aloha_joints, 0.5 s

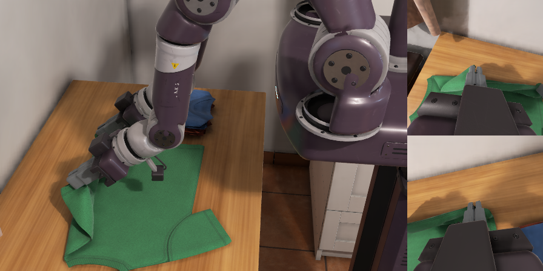R joints -21 32 89 43 -152 38 171, 528 -78 845, 79 0 -61, -1 -100 -1, 5. L joints -11 24 81 66 16 -44 -3, 520 138 887, 80 3 -60, 4 -100 1, 3. Torso joints 788. Base. Camera 196 883 1555, 9 -80 -59, -99 -11 0
[-0.200, 0.411, 1.412, 1.158, 0.272, -0.777, -0.047, 0.04, -0.365, 0.566, 1.549, 0.745, -2.653, 0.655, 2.988, 0.06, 0.788, 0.000, 0.000, 0.000]

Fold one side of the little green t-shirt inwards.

[-0.054, 0.556, 1.257, 1.042, -0.198, -0.618, 0.078, 0.00, -0.335, 0.621, 1.444, 0.738, -2.637, 0.552, 2.941, 0.08, 0.784, 0.000, 0.000, 0.000]
